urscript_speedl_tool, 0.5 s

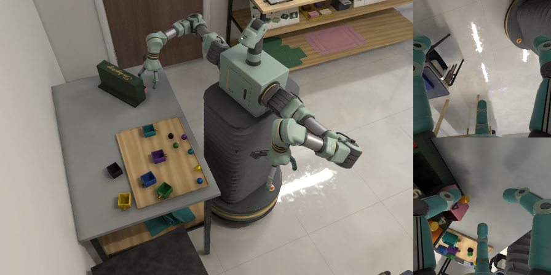R -302 1413 1494, -16 93 -34, 98 19 5, 67, tips 0 -42 147, 36 21 146, -36 21 147. L 263 1157 754, 0 100 0, -62 0 78, 142, tips 0 82 147, 71 -41 147, -71 -41 147. Base. Camera 1467, 1 79 62, 100 -1 0

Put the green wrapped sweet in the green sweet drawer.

speedl(in_tool([-0.033, -0.017, 0.016, 0.00, 0.00, -0.02]), a=5) # right
rq_move(133) # right
set_thumb([0.000, 0.000, 0.000]) # right
set_index([0.000, 0.000, 0.000]) # right
set_middle([0.000, 0.000, 0.000]) # right
speedl(in_tool([0.000, 0.000, 0.000, 0.00, 0.00, 0.00]), a=5) # left
rq_move(0) # left
set_thumb([0.000, 0.000, 0.000]) # left
set_index([0.000, 0.000, 0.000]) # left
set_middle([0.000, 0.000, 0.000]) # left
set_base([0.000, 0.000, 0.000])
